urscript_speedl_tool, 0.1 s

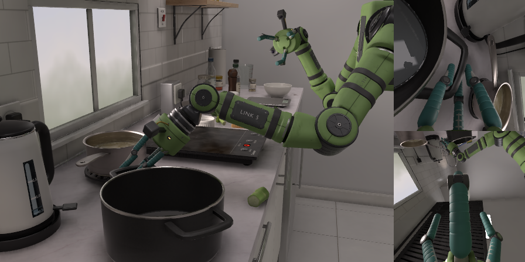R 249 88 1331, -51 7 -85, 82 35 -46, 102. L -146 329 841, -71 69 -13, -70 -72 2, 23. Camera 422, 0 27 96, 100 0 0

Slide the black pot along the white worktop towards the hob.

speedl(in_tool([0.000, 0.000, 0.000, 0.00, 0.00, 0.00]), a=5) # right
rq_move(0) # right
speedl(in_tool([-0.125, -0.062, -0.080, -0.07, -0.49, 0.47]), a=5) # left
rq_move(254) # left
